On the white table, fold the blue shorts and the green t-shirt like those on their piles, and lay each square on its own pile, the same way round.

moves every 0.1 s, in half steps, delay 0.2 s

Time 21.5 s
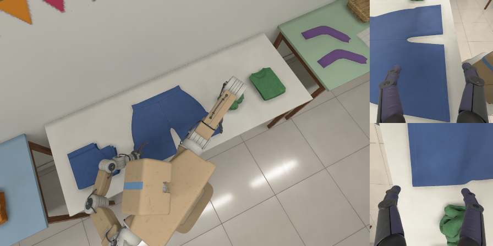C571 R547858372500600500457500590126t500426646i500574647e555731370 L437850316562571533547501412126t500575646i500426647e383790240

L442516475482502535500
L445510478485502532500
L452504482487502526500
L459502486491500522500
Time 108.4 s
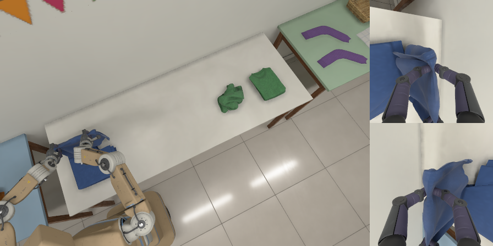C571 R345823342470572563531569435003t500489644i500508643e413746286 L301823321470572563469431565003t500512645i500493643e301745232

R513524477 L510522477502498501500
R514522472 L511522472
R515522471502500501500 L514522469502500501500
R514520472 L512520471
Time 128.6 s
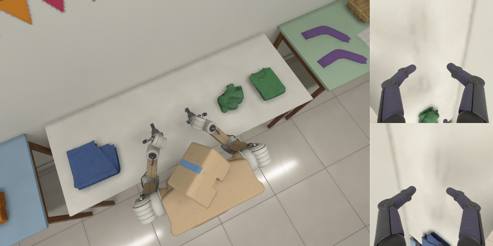C571 R503826373477585548536553423065t500459646i500540647e565817324 L451826348477585548464447577066t500541646i500459647e449818270

B507428499
B506426500
B506427500
B506427499
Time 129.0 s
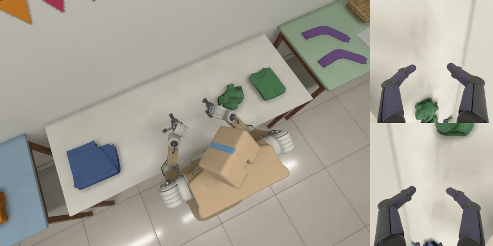C571 R531826389477585548536553423065t500459646i500540647e593817340 L479826365477585548464447577066t500541646i500459647e477818286

B506430499
B506430500
B506434500
B506436499
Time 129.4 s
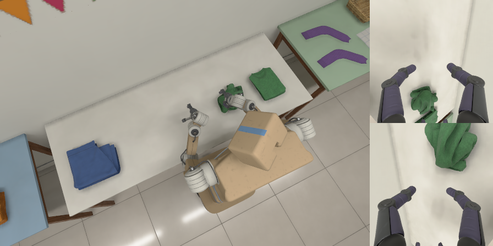C571 R559826405477585548536553423065t500459646i500540647e621817355 L507826380478585548464447577066t500541646i500459647e505818301

B505440499
B505445500
B505447500
B504452500
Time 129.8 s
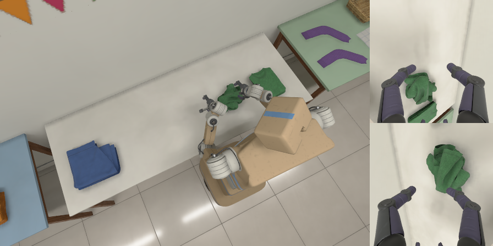C571 R584826419477585548535553423065t500459646i500540647e645817369 L531826394477585548464447577066t500541646i500459647e529818315

B504455500
B504460500
B503465499
B502471499
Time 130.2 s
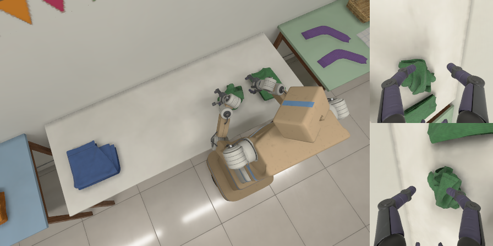C571 R602826429477585548535553423065t500459646i500540647e664817379 L550826405477585548464447577066t500541646i500459647e548818326

B502477500
B502481500
B501487500
B501493500
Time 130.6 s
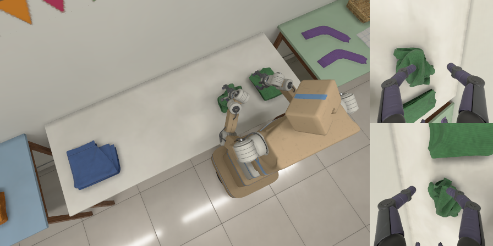C571 R614826436477585548535553423065t500459646i500540647e675817386 L562826411478585548465447577066t500541646i500459647e559818332

hold
hold
hold
hold
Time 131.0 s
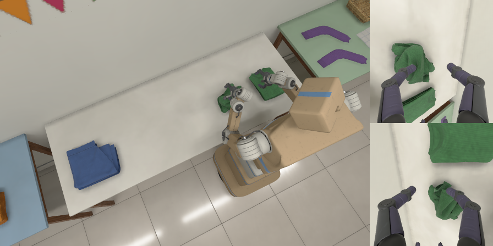C571 R617826438477585548535553423065t500459646i500540647e679817388 L565826413478585548465447577066t500541646i500459647e563818334

hold
B500500502
B500500507
B500500510
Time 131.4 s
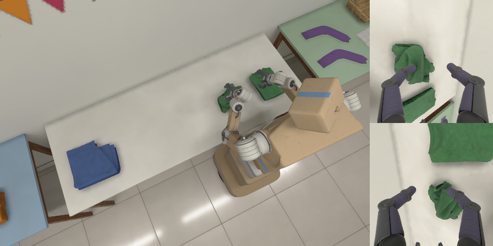C571 R617826438477585548535553423065t500459646i500540647e679817388 L564826413478585548465447577066t500541646i500459647e563818334

hold
B502508502
B505522500
B509537500
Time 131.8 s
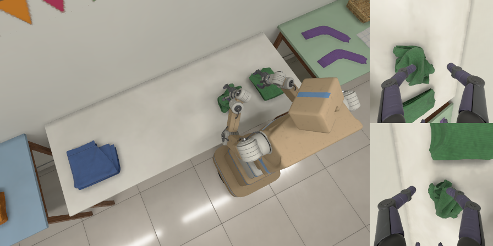C571 R614826437477585548537553424065t500459646i500540647e677817389 L563826412477585548463447576066t500541646i500459647e562818333

B511546500
B512549500
B512547500
B509536500
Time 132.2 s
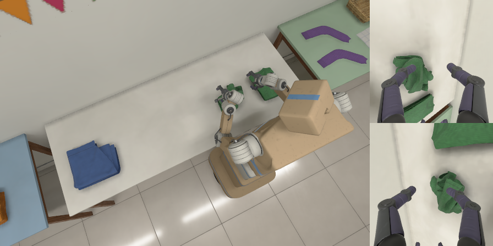C571 R600826434476585548537553424065t500459646i500540647e663817386 L548827409477585548463447576066t500541646i500459647e548818330

B505520500
hold
hold
hold
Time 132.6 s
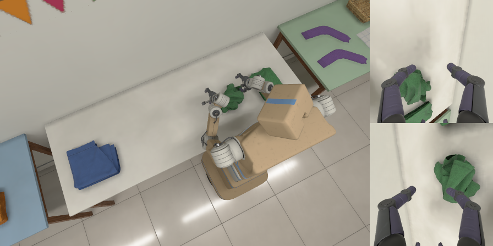C571 R584826431477585548537553424065t500459646i500540647e648818382 L532827405477585548463447576066t500541646i500459647e533818327

hold
hold
hold
hold
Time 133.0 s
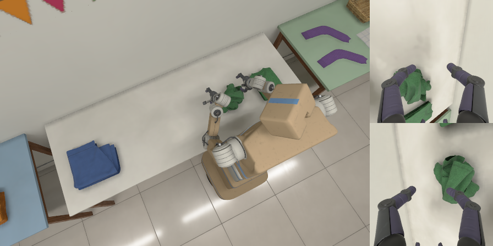C571 R585826431476585548537553424065t500459646i500540647e648817383 L533826406477585548463447576066t500541646i500459647e533818327

hold
R510510504494500500500t500511500i500490500
R518524510489500498500t500507500i500490499
R521530513487498497500t500504500i500496500
